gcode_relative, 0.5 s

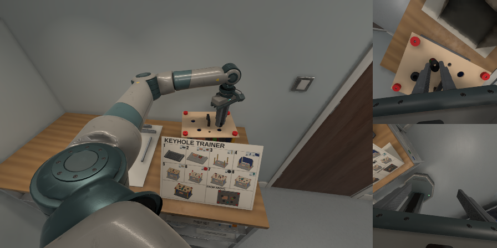R 468 -234 501, 0 0 -100, 0 -100 0, 128. L 628 366 224, -1 0 -100, -99 13 1, 24. Base. Head 47 41. Camera 114 62 717, 51 56 -66, 74 -68 0

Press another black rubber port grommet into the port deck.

T1 G91 G1 X-0.5 Y0.3 Z0.2
T2 G91 G1 X0.8 Y0.0 Z-6.1 A0.0 B0.0 C0.0 S0.0
